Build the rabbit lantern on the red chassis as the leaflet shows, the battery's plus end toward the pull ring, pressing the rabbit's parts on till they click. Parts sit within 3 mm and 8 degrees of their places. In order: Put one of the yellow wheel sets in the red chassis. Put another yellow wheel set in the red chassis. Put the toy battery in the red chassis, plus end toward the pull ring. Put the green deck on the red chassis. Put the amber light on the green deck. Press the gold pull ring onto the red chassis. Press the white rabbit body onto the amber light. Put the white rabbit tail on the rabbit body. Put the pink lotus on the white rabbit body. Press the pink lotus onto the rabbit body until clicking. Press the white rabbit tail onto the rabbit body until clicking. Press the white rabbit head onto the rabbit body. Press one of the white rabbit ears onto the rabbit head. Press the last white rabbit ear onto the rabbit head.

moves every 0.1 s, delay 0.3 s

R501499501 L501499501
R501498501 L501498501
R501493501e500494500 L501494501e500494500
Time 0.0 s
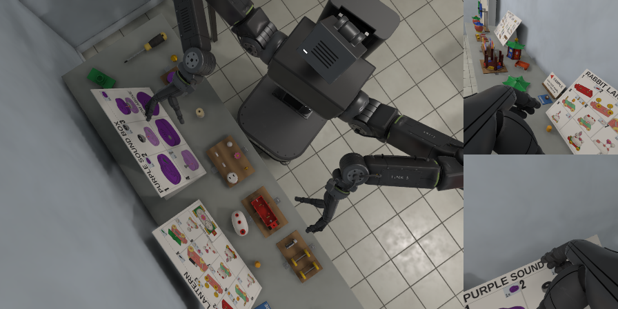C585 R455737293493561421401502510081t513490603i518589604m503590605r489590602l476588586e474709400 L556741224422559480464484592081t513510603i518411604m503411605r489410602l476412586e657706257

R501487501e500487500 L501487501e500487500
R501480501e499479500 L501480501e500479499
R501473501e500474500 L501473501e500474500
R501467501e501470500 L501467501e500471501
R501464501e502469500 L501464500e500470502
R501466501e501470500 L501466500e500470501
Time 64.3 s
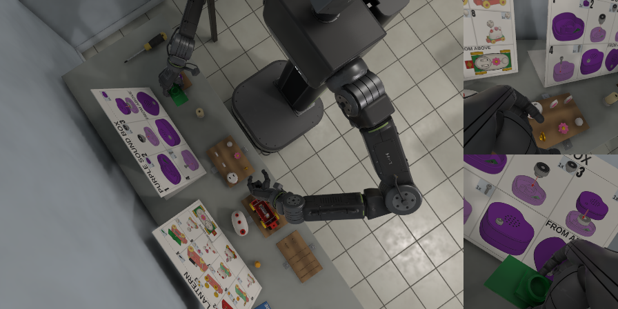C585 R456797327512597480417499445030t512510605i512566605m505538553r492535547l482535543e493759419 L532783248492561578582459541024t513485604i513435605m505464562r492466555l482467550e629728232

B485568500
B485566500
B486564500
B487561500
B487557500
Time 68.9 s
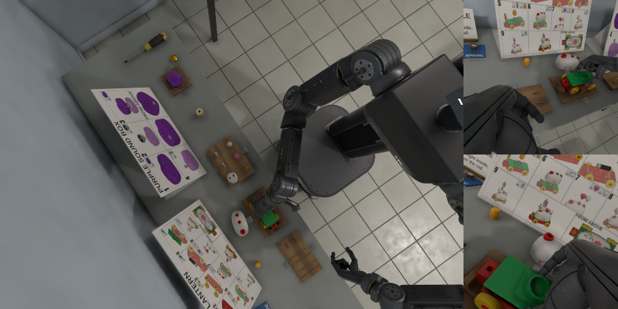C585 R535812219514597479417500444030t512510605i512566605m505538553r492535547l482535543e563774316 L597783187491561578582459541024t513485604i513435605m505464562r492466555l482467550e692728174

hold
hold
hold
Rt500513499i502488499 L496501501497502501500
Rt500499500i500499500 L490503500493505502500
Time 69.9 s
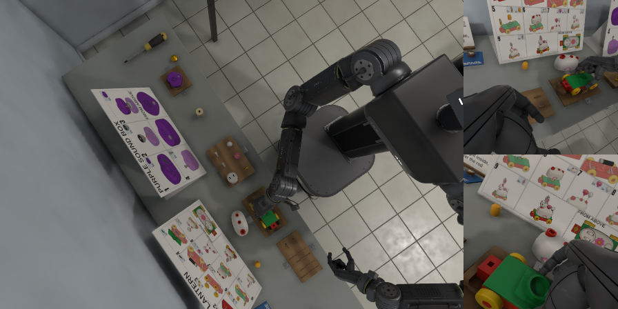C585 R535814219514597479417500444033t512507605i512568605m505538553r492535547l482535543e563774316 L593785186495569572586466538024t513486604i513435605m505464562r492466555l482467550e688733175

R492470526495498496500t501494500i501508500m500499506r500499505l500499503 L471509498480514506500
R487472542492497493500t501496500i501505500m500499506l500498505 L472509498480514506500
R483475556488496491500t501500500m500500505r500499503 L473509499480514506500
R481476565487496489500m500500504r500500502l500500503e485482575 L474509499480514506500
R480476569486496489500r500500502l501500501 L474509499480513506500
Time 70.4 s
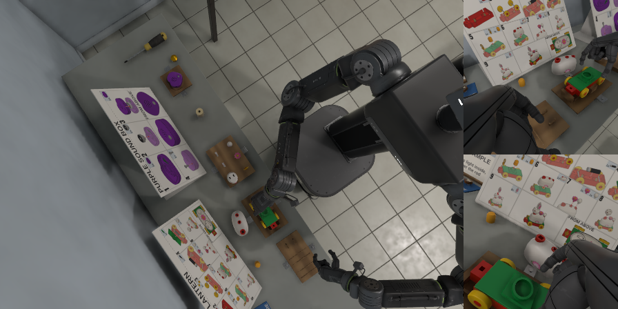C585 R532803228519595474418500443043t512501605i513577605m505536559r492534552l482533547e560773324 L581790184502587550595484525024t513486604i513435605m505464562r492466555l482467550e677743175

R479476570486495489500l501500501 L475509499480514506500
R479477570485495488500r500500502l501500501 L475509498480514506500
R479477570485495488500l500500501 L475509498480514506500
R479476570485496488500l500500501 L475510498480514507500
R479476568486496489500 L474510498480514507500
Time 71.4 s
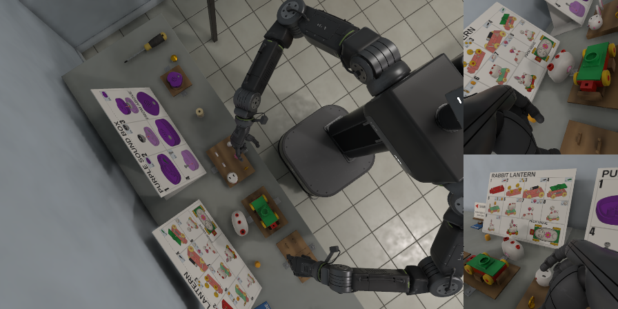C585 R518786278547571448425501433042t513502605i513576605m505536562r492534555l482533550e555742378 L560799180496600500599504490024t513486604i513435605m505464562r492466555l482467550e659752178

L476511497481514507500
L477511497481514507500
L478511498481514507500
L478510498480514506500
L478511498480514506500
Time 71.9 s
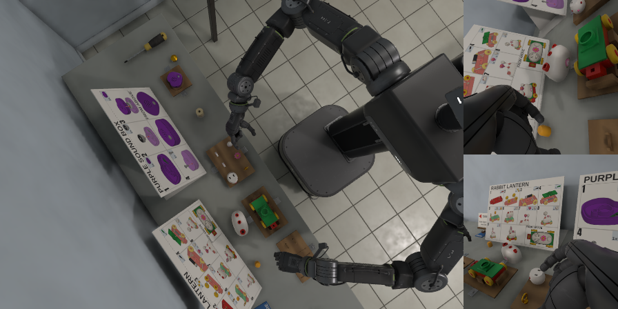C585 R516784284550567445426500433042t513502605i513576605m505536562r492533556l482533550e556740381 L549804178485596475595507469024t513486604i513435605m505464562r492466555l482467550e651754180

L477511497480514506500
L478512496481514506500
L479512495483513506500
L482513493487509505500
L486513492492505503500
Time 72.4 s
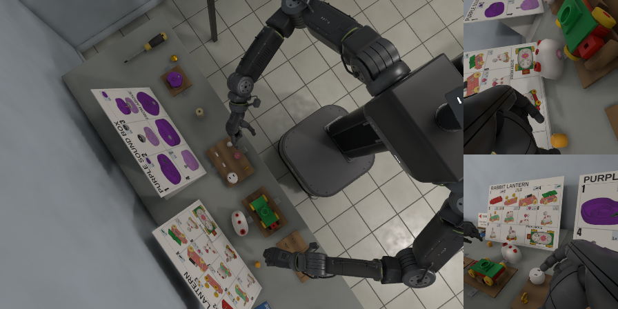C585 R516784284550567445426500433042t513502605i513576605m505536562r492533556l482533550e556740381 L538809176469582453585502448024t513486604i513435605m505464562r492466555l482467550e644756183

L492510494
L496505497498501501500
hold
hold
L501499500500500500500
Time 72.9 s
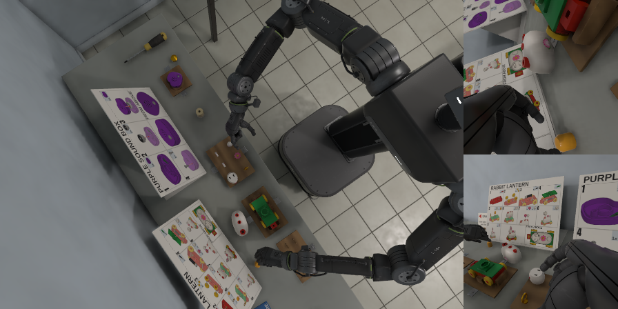C585 R516784284550567445426500433042t513502605i513576605m505536562r492533556l482533550e556740381 L533813173463577447582500442024t513486604i513435605m505464562r492466555l482467550e638756184

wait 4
L502500499
hold
hold
hold
L498507495
L494514491
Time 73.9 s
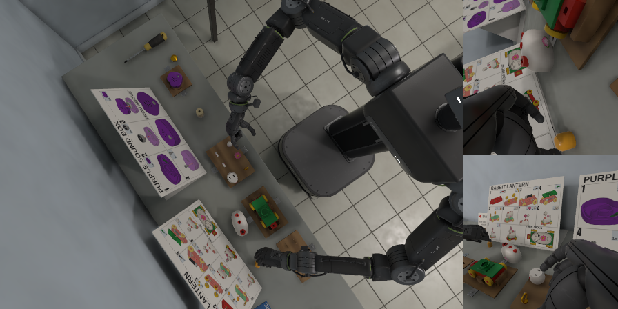C585 R516784284550567445426500433042t513502605i513576605m505536562r492533556l482533550e557740381 L533813173463576447582500442024t513486604i513435605m505464562r492466555l482467550e638756184

L492519488
L492518487
L495512490
R502499500500499500500 L498506494
hold
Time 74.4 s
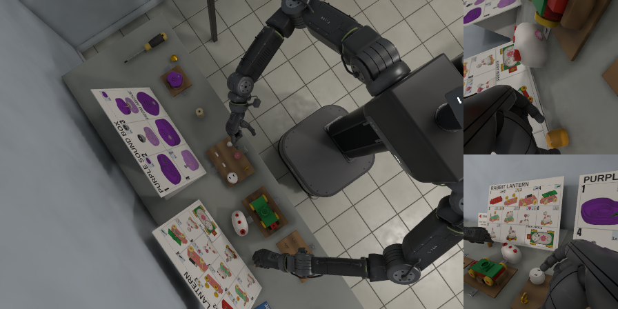C585 R516784284550567445426500433042t513502605i513576605m505536562r492533556l482533550e556740381 L530819170463576447581500442024t513486604i513435605m505464562r492466555l482467550e633755185

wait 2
R501500500
Lt500495500i500505500
hold
Li500505500
Lt500496500i500505500
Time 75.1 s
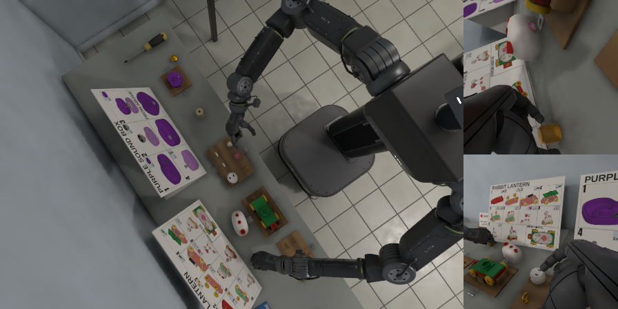C585 R516784284550567445426500433042t513502605i513576605m505536562r492533556l482533550e556740381 L530820168463576447582500442024t513485604i513435605m505464562r492466555l482467550e631754186

Lt500496500i500505500
Li500505500
Lt500496500i500505500
Lt500496500i500505500
Lt499500500i500502500
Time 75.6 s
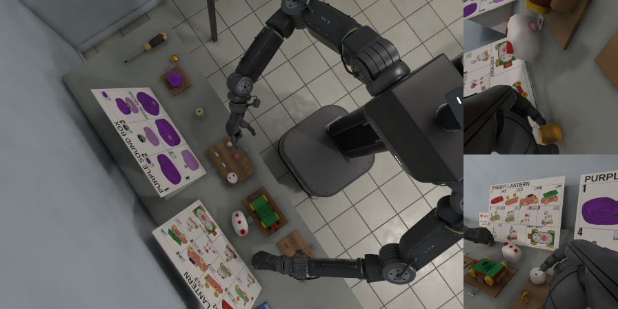C585 R516784284550567445426500433042t513502605i513576605m505536562r492533556l482533550e556740381 L530820168463576447582500442013t513479605i513443606m505464562r492466555l482467550e631754186

Lt500495499i501506498
Lt501489497i502512496m500500498r500500498l500500498
Lt502484495i502515495m500500497
Li502513495r500500497
Lt502484495i502514495m500500497l500500498
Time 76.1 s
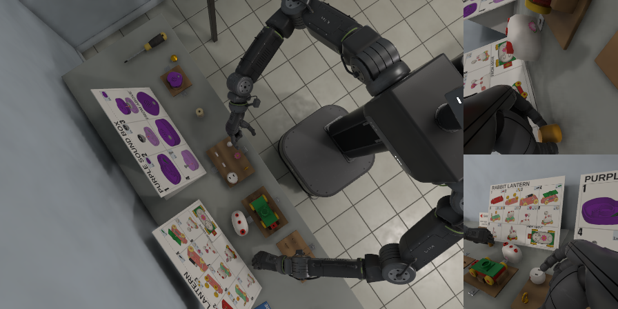C585 R516784284550567445426500433042t513502605i513576605m505536562r492533556l482533550e556740381 L530820168463576447582500442010t513478605i513447605m505464562r492466555l482467550e631754186

Li502515495r500500498
Lt501485496m500500497r500500498l500500498
hold
Lm500500497r499500498l500499498
Rt500501500i500497500 L501497501
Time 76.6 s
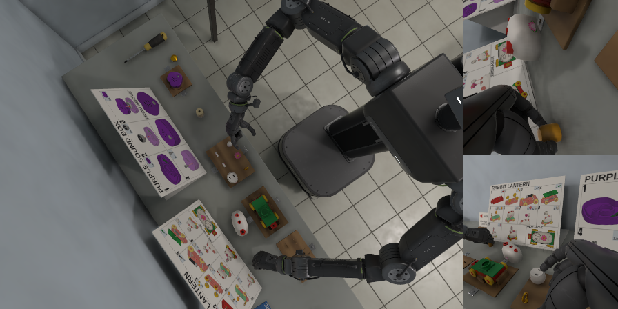C585 R516784284550567445426500433042t513502605i513576605m505536562r492533556l482533550e556740381 L530820168463576447582500442008t513476604i513447605m505464558r492466552l482467547e631754186

Rt500506500i500492500 L501489501m500500498r500500498l500499498
Rt500510500i500488500 L501479503500501500500
Rt500510500i500488500 L503471509500502500500
Rt500509500i500488500 L504469517500504500500m500499499r500499499l500499499
Rt500508500i500489500 L507473534501507500500
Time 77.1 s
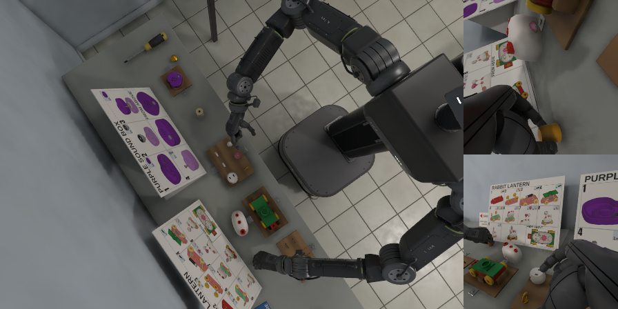C585 R516784284550567445426500433036t513505605i513571605m505536562r492533556l482533550e556740381 L529819169463576447581499442008t513476604i513447605m505463554r492466549l482466544e632754185

Rt500508500i500495500 L509479549501511500500
Rt500510500i500496500 L510484562501513500500
Rt500505499i501493499r500500499 L510486567500514500500r499499499
Ri500498500 L511488570500514500500
Rt500503499i500497499 L511488570500514501500
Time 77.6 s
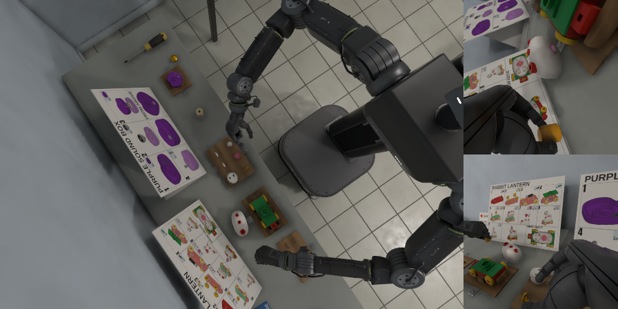C585 R516784284550567445426500433015t513519605i513556606m505536562r492533556l482533550e556740381 L531808180459577451576500435009t513476604i513447605m505463553r492465548l482465543e638754182

Rt501511497i501491497m500500499r500501499l500500499 L511489569501514500500
Rt500499500i499500500m500500501r500500501l500500501 L510491565501514500500
Rt500505499i501495499m500500499r500500499l500500499 L508500550501511500500
Rt499496502i499507502m500500501r500500501l500500501 L506508533500508500500
L503509518
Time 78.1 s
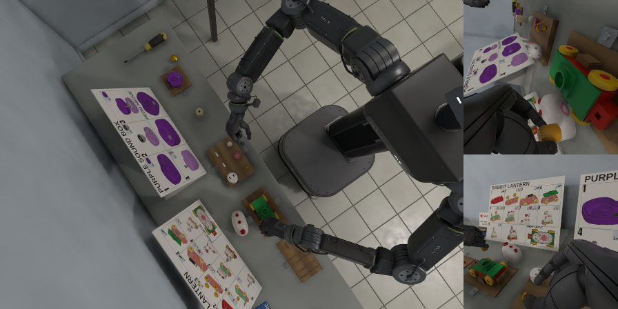C585 R516784284550567445426500433001t513528603i514548604m505536562r492534555l482533549e556740381 L534803208450576460562500422009t513476604i513447605m505463553r491464547l482465543e640758186

L502506508
hold
L502501500501500500500
hold
hold
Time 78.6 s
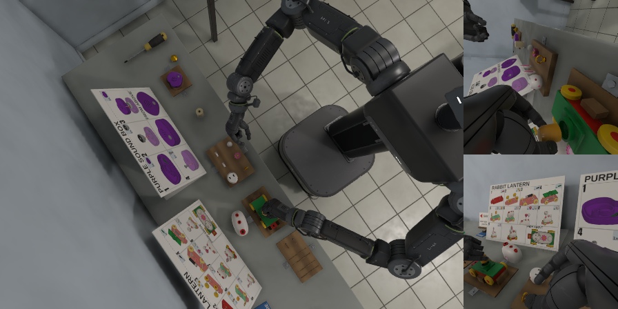C585 R516784284550567445426500433008t512525605i513554606m505536563r492534556l482533550e556740381 L536805220446576464555500417009t513476604i513447605m505463553r491464547l482465543e639760188

hold
L501500500500500499500
L501500500500500497500
L501501500500500496500
L500501500500500495500
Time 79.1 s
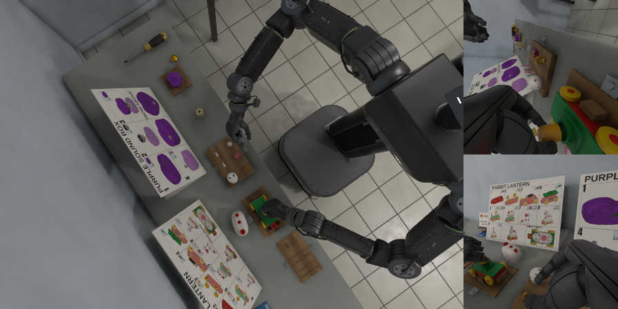C585 R516784284550567445426500433008t512525605i513554606m505536563r492534556l482533550e556740381 L536806220447577465555500417009t513476604i513447605m505463553r491464547l482465543e639760188

hold
L501500500
L501502500
L501505500
L501507500
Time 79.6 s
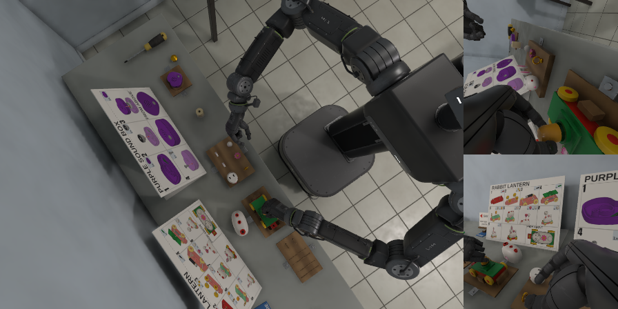C585 R516784284550567445426500433008t512525605i513554606m505536563r492534556l482533550e556740381 L536806220451580465555497417009t513476604i513447605m505463553r491464547l482465543e637759187

L501507500
L502505499
hold
hold
hold
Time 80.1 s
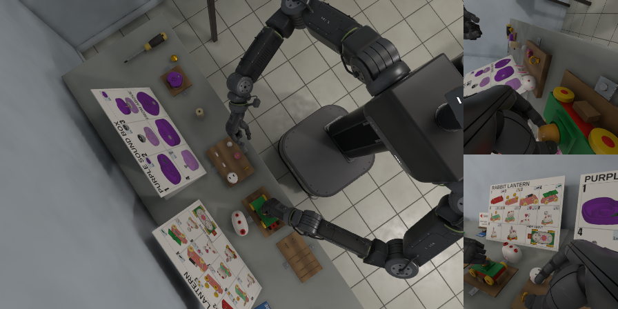C585 R516784284550567445426500433008t512525605i513554606m505536563r492534556l482533550e556740381 L536809220451580465555497417009t513476604i513447605m505463553r491464547l482465543e637759188

L501495500
L501491500
L501491500
hold
hold
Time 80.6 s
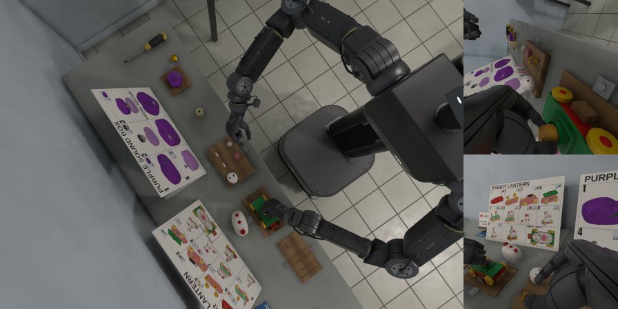C585 R516784284550567445426500433008t512525605i513554606m505536563r492534556l482533550e556740381 L536808220451580465555497417009t513476604i513447605m505463553r491464547l482465543e637759188

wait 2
L501498500
L500497500499500500500
L500499500
L501503500
L501507500
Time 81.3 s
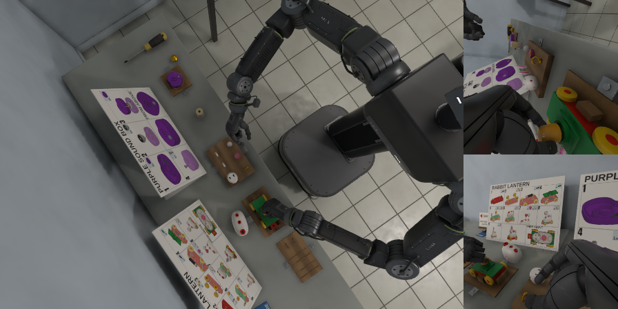C585 R516784284550567445426500433008t512525605i513554606m505536563r492534556l482533550e556740381 L536807220451580465555497417009t513476604i513447605m505463553r491464547l482465543e637759187

L501508500
hold
hold
L502501500
hold
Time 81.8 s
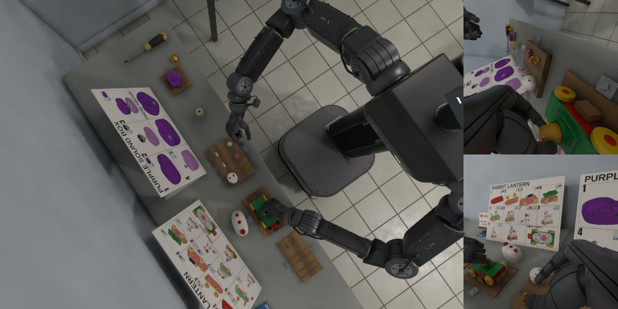C585 R516784284550567445426500433008t512525605i513554606m505536563r492534556l482533550e556740381 L536808220451579464555496417009t513476604i513447605m505463553r491464547l482465543e636759188

hold
hold
R502501497500497503500 Lt501492498i501507498
R503503495501494507500 Lt501500500i500501500
R504505492502490511500 Lt500501500i500499500
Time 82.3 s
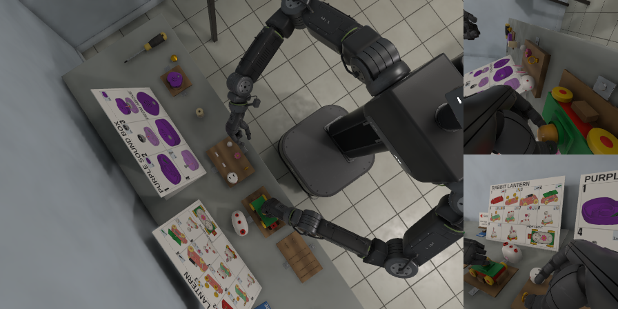C585 R516784284550567445426500433008t512525605i513554606m505536563r492534556l482533550e556740381 L536809220451579464555496417009t513476604i513447605m505463553r491464547l482465543e636760188

R504507490502487515500 L501498500t500502500i500499500
R505508489502484517500 L504489501t500502500i500498500
R505509488502483518500 L507478502500499500500t500502500i500497500
R505508488502483519500 L510468501502497499500t500506500i500493500m500500502r500500502l500502502
R506508488502483519500 L513461498506495498500t500505500m500501506r500501503l500501502
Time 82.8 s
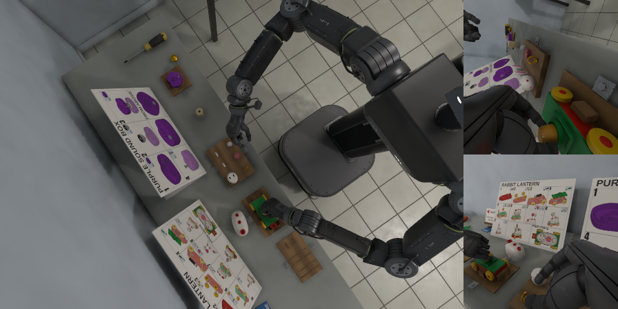C585 R516786282547574452435492425008t512525605i513554606m505536563r492534556l482533550e555744377 L536809220451579464555496417012t513479605i513445605m505463553r491464547l482465543e637759188

R506508489502482519500 L516453491510491496500m500502506r500502506l501502505
R505508489502482519500 L519446484514488495500i500498500m500501506l501501503
R505508489502482518500 L522444479517486494500m500500504r500500503
R506508490502483518500 L524447476518485493500r500500502l500500501
R506508490502483519500 L526455475519484493500l500500501
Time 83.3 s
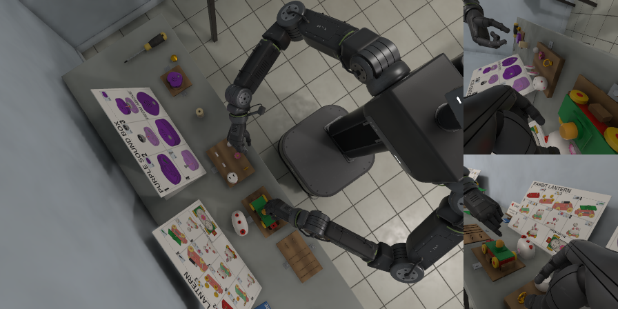C585 R518791277535587466462480410008t512525605i513554606m505536563r492534556l482533550e554748372 L541792218457584467562501422020t513484605i513438605m505464560r491466552l482467547e641756183

R506508490502483519500 L526465475519484493500r500500502l500500501
R505509490502483519500 L524475477519484493500l500500501
R506509489503483519500 L521483479519484493500l500500501
R506510489503482519500 L520488480518484493500l501500501
R506509489502482518500 L520491480518484493500l501500501
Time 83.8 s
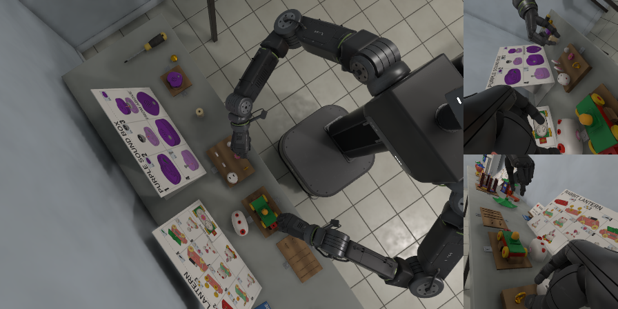C585 R519794273521594474488476404008t512525605i513554606m505536563r492534556l482533550e552751368 L550776210469593481577512437021t513484605i513437606m505464562r491466555l482467548e650748176

R506510490502482518500 L521494479518484493500
R506509490502483518500 L522496479519484493500
R506509491502483519500 L522497478519484493500
R505509491502483519500 L523499478519484493500
R505509491502483519500 L523499478518484493500
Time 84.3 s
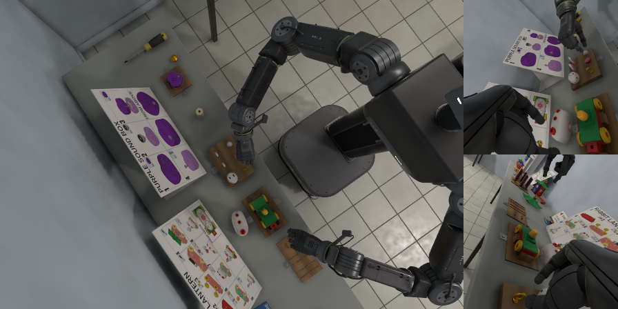C585 R520799269501598480518480404008t512525605i513554606m505536563r492534556l482533550e550753363 L559772202481598500590518460021t513484605i513437606m505464562r491466555l482467550e659745173

R505510491502483518500 L523500478518484493500
R505509492502483518500 L523500478518484493500
R504510493502484517500 L523501478518484493500
R502513493502488513500 L523503478518485493500
R500515494501492508500 L522504479518484493500
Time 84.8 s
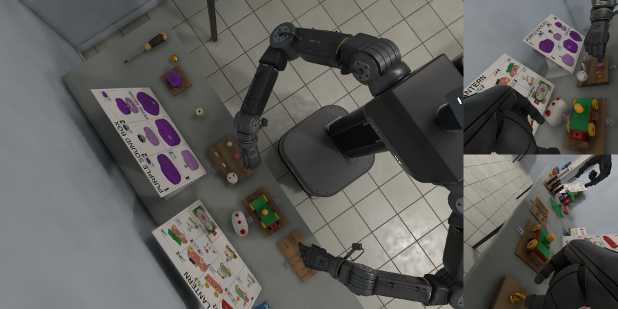C585 R521803265480596480544491411008t512525605i513554606m505536563r492534556l482533550e549755360 L568772194488597523598516486021t513484605i513437606m505464562r491466555l482467550e670740172

R499512496 L522505479518484493500
R499507498 L522506479518484493500
L523508479518484493500
L524511479518484494500
L525513478518484493500
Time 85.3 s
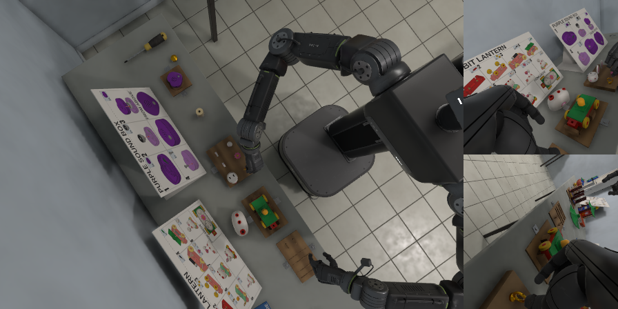C585 R521808263470593479557500418008t512525605i513554606m505536563r492534556l482533550e549757356 L577773185489589544599506511021t513484605i513437606m505464562r491466555l482467550e680735172

L525516477518484493500
L525517478518485493500
L523518480517486494500
L519516484514488495500
L514512488510491496500
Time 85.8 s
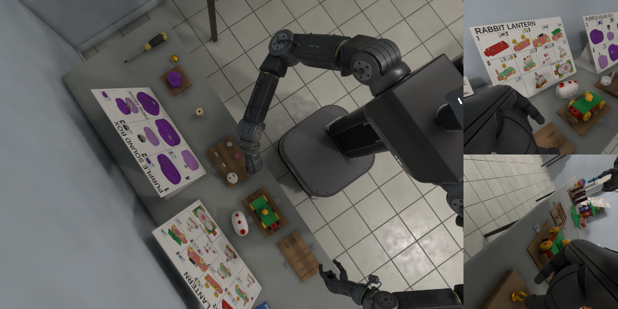C585 R521808262470593479557500418008t512525605i513554606m505536563r492534556l482533550e549757356 L586778177485576563594491533021t513484605i513437606m505464562r491466555l482467550e687730173

L509507493506494498500
L505504497
hold
hold
hold
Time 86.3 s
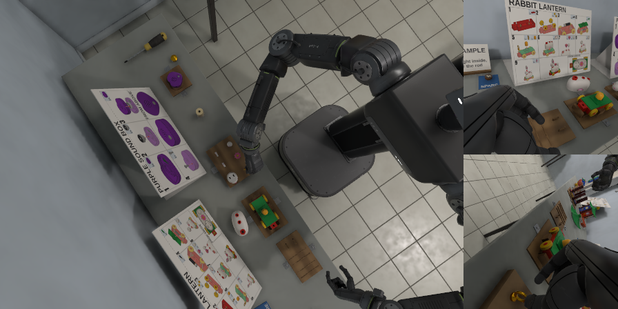C585 R521808262470593479557500418008t512525605i513554606m505536563r492534556l482533550e549757356 L592783171479565573588480544021t513484605i513437606m505464562r491466555l482467550e690730174

hold
hold
hold
R500499502 L500499502
Le498497498
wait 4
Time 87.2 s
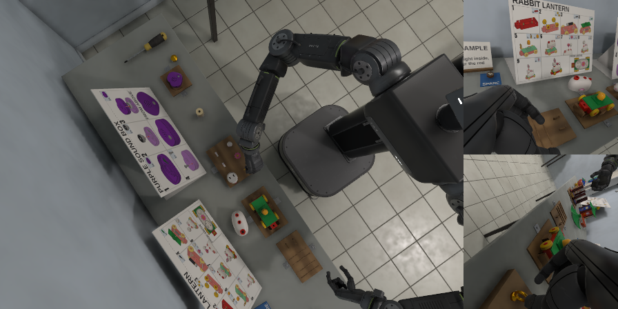C585 R521808263470593479557500418008t512525605i513554606m505536563r492534556l482533550e549757356 L592783172479565573588480544021t513484605i513437606m505464562r491466555l482467550e690729174

R498507499
R495515497500500501500
R493520496
R493520496
R495514497
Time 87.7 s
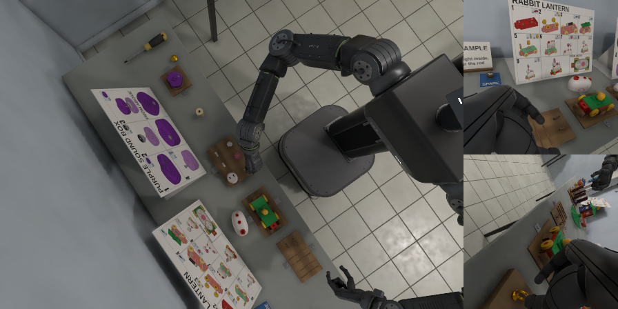C585 R520810262470593479557500418008t512525605i513554606m505536563r492534556l482533550e549758355 L592783172479565573588480544021t513484605i513437606m505464562r491466555l482467550e690729173

R498507499
hold
hold
hold
Rt500504500i500496500
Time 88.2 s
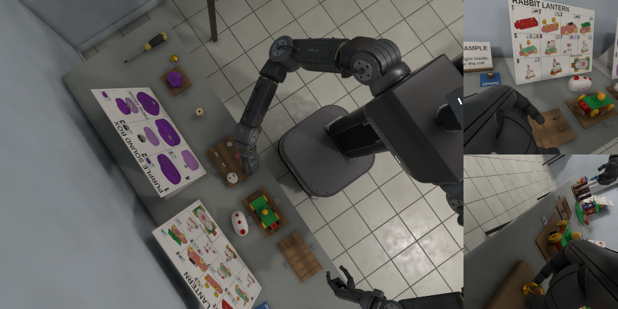C585 R518816261469593479557500418008t512525605i513554606m505536563r492534556l482533550e550760352 L592783171479565573588480544021t513484605i513437606m505464562r491466555l482467550e690729173

Rt500507500i500494500
Ri501494500
Rt500506500i501494500
Rt500506500i501494500
Rt500506499i501494499
Rt501506498i501494498m500500499r500500499l500500499
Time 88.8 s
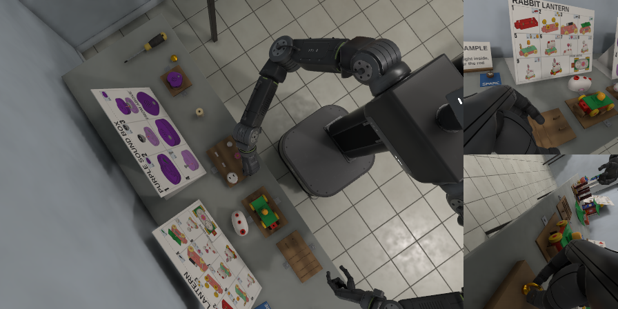C585 R518816261469593479557500418000t513531605i514548606m505536563r492534556l482533550e550760352 L592783171479565573588480544021t513484605i513437606m505464562r491466555l482467550e690729173

Rt501510496i502489496m500500497r500500497l500500498
Rt501510496l501500498
Rm500500497l501500498
Rm500500497r500500498l501501498
Rr500500498
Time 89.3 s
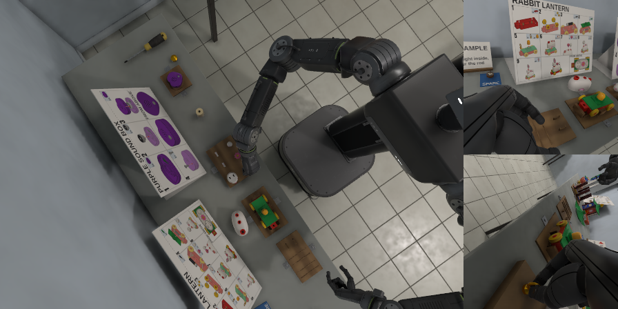C585 R518816261469593479557500418000t513536604i515543605m505537560r492534553l482533549e550760352 L592783171479565573588480544021t513484605i513437606m505464562r491466555l482467550e690729173

Rm500500497r500500498l500500498
R500494501r500500498l500500498
R501485501m500500497r500500498
R502474498r500500498l500500498
R504467495500501500500m500500498r499501498
R507462487m500501498l500501498
R511457477500502500500
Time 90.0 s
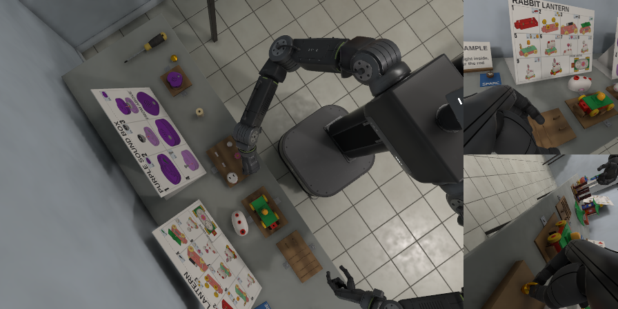C585 R518813261469593479557500418000t512537604i515543605m505537555r492534550l482534545e549759353 L592783171479565573588480544021t513484605i513437606m505464562r491466555l482467550e690729173

R517458465500502500500r500501499
R523464454499503500500l500501499
R527473447499503500500r500501499
R529482442499503500500r500501499
R530490440499503500500
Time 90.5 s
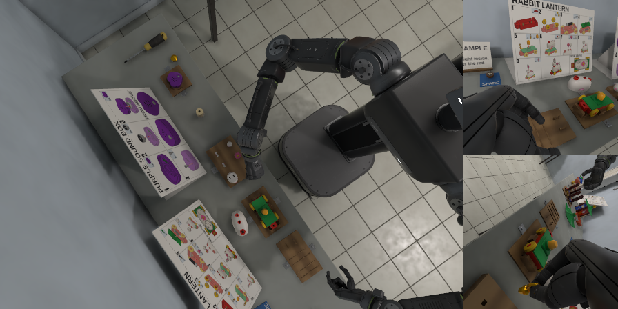C585 R523796250468593480554500416000t512537604i515543605m505538553r492535548l482535543e545758347 L592783172479565573588480544021t513484605i513437606m505464562r491466555l482467550e690729173

R530497439500503500500
R531503439499504501500
R530511440499504501500
R528520445499504501500
R525529452
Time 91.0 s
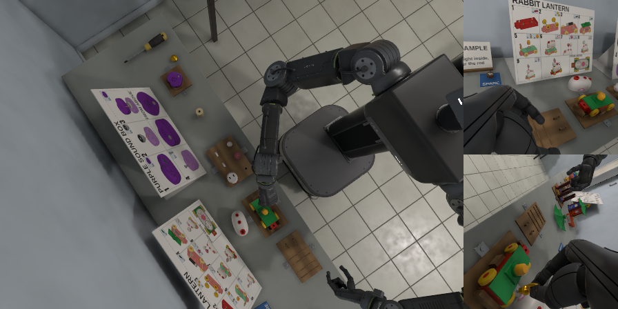C585 R534792228468593481551500414000t512537604i515543605m505538553r492536547l482535542e547763325 L592783171479565573588480544021t513484605i513437606m505464562r491466555l482467550e690729173

R519533464499502501500
R513532478
R507525490
R503515497
hold
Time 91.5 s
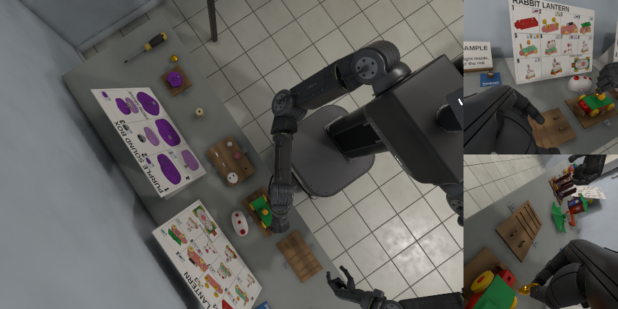C585 R544802208466592482547500412000t511537604i515543605m505538553r492536547l482535542e554767308 L592783171479565573588480544021t513484605i513437606m505464562r491466555l482467550e690729173

hold
hold
hold
R500500502498503499500
R500500502496506497500
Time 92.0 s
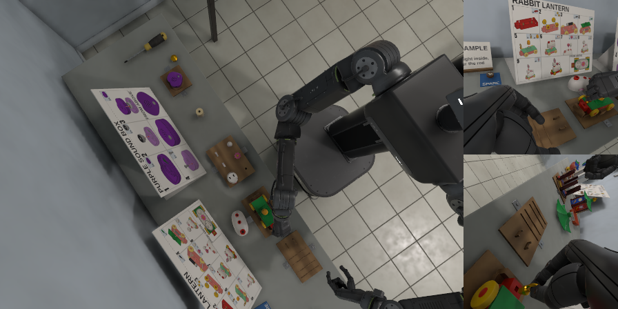C585 R545807206466592482547500412000t511537604i515543605m505538553r492536547l482535542e556768307 L592783171479565573588480544021t513484605i513437606m505464562r491466555l482467550e690729173

R500501502494509496500
R500502502493510495500
R500502501493510495500
R500501501494508496500
R500500501496505498500
